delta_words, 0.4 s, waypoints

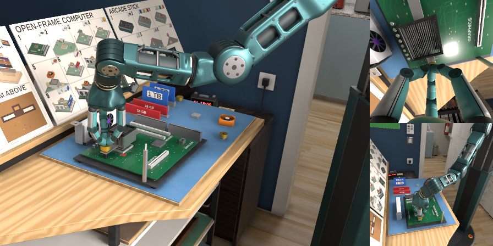R -165 478 921, -1 100 -1, 32 -1 -95, 0, tips 0 -8 153, 6 4 152, -6 3 152. Base. Camera 563, 3 41 91, 100 -7 0

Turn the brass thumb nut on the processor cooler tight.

R left 1 up 3 near 2 tipaway 1 cw 24 tipright 1 open 8t500516492i481489489m519489489 B500500500
